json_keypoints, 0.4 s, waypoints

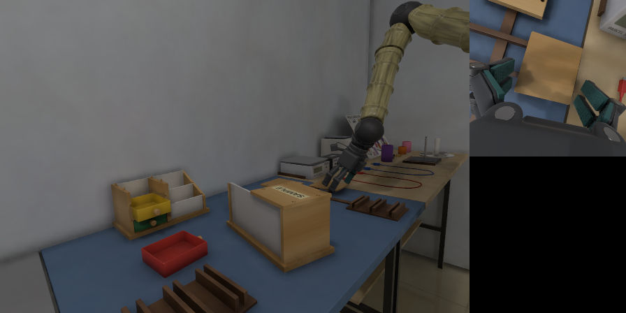R 513 -461 28, 43 -23 -87, -46 -89 0, 112. Base. Camera 542 537 306, 35 -92 -16, -94 -34 -5
{"arm": {"points": [461.8, -433.6, 133.3, 543.8, -402.2, 28.4, 483.1, -519.0, 28.6]}, "base": [0.0, 0.0, 0.000]}

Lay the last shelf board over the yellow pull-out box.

{"arm": {"points": [462.1, -432.3, 133.7, 539.2, -411.9, 28.6, 487.9, -508.9, 29.4]}}
